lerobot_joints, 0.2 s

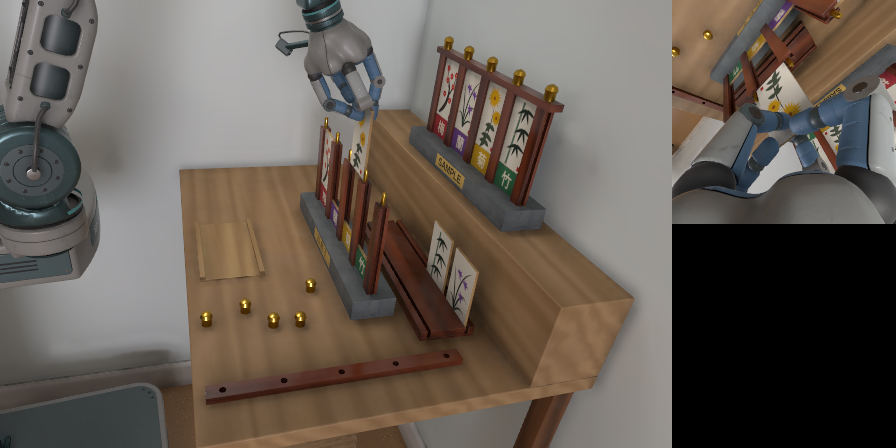R joints 68 -79 13 82 12 59 4, 614 -107 317, 44 -3 -90, 90 -8 44, 0, tips 0 0 152, 21 0 125, 0 18 162, -21 0 125. Torso joints 586. Base. Camera 250 -878 595, 35 79 -50, 93 -36 9
{"j1.pos": 67.9, "j2.pos": -78.6, "j3.pos": 13.1, "j4.pos": 82.5, "j5.pos": 12.3, "j6.pos": 58.6, "j7.pos": 3.5, "grip.pos": 0, "thumb_x.pos": 0.0, "thumb_y.pos": 0.4, "thumb_z.pos": 151.7, "index_x.pos": 21.3, "index_y.pos": 0.0, "index_z.pos": 124.9, "middle_x.pos": 0.0, "middle_y.pos": 18.2, "middle_z.pos": 161.5, "ring_x.pos": -20.9, "ring_y.pos": 0.0, "ring_z.pos": 124.8, "t1.pos": 585.6, "forward.pos": 0.0, "left.pos": 0.0, "turn_left.pos": 0.0}

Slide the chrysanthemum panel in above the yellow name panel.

{"j1.pos": 68.3, "j2.pos": -78.9, "j3.pos": 13.3, "j4.pos": 83.4, "j5.pos": 11.8, "j6.pos": 57.5, "j7.pos": 4.0, "grip.pos": 0, "thumb_x.pos": 0.0, "thumb_y.pos": 3.4, "thumb_z.pos": 149.8, "index_x.pos": 21.5, "index_y.pos": 0.0, "index_z.pos": 125.0, "middle_x.pos": 0.0, "middle_y.pos": 11.9, "middle_z.pos": 159.2, "ring_x.pos": -20.8, "ring_y.pos": 0.0, "ring_z.pos": 124.9, "t1.pos": 585.7, "forward.pos": 0.0, "left.pos": 0.0, "turn_left.pos": 0.0}
